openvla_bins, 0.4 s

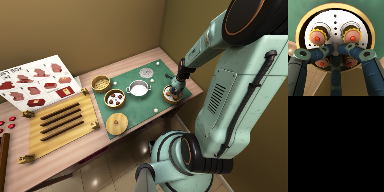R 226 -34 723, 0 49 87, 92 -35 20, 8, tips 0 -13 146, 11 6 146, -10 6 147. Base. Camera 705, 0 -49 -87

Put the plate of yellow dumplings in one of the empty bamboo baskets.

128 139 147 128 128 128 0 128 128 128 128 128 128 128 128 128 128 128 128
